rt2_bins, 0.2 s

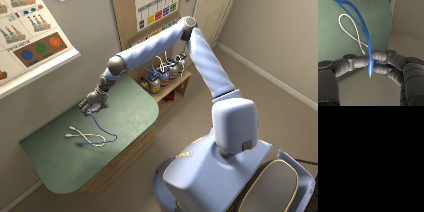R 691 276 1104, 12 62 -78, 5 78 62, 6, tips 0 -17 157, 15 10 160, -15 15 159. Base. Camera 146 279 1950, 33 -35 -88, -67 -74 5

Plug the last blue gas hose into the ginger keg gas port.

0 117 127 174 146 128 125 255 128 128 128 128 128 128 128 128 128 128 128 128
